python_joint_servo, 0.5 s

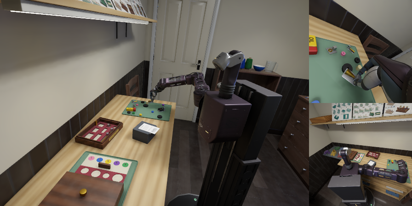R joints 76 117 -95 93 61 -47 62, 230 -671 86, 4 -1 -100, 38 -93 3, 2, tips 13 28 105, 13 48 106, 5 37 54, -8 34 49, -18 34 44. Torso joints 652. Base. Camera 583 670 669, -25 -88 -41, -97 23 8
arm.servo_j([1.333, 2.033, -1.657, 1.622, 1.071, -0.817, 1.081])
arm.gripper.move(0.002)
arm.move_thumb(0.013, 0.028, 0.105)
arm.move_index(0.013, 0.048, 0.106)
arm.move_middle(0.005, 0.037, 0.054)
arm.move_ring(-0.008, 0.034, 0.049)
arm.move_little(-0.018, 0.034, 0.044)
torso.move(0.652)
base.move(0.000, 0.000, 0.000)

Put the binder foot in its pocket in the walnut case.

arm.servo_j([1.378, 1.848, -1.633, 1.780, 0.908, -0.930, 1.281])
arm.gripper.move(0.000)
arm.move_thumb(0.014, 0.041, 0.101)
arm.move_index(0.015, 0.036, 0.101)
arm.move_ring(-0.008, 0.035, 0.048)
torso.move(0.653)
